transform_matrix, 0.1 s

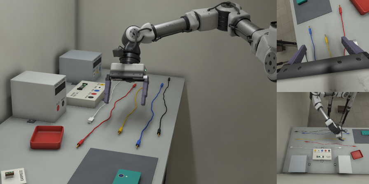R 699 66 98, -16 58 -80, 99 14 -9, 110. Camera 303 1064 524, 31 -89 -34, -93 -35 6
matrix: -0.060 0.986 -0.157 0.699 0.803 0.141 0.579 0.066 0.593 -0.091 -0.800 0.098; gripper: 0.110

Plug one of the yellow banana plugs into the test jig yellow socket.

matrix: -0.126 0.984 -0.127 0.703 0.780 0.177 0.601 0.054 0.613 -0.023 -0.789 0.087
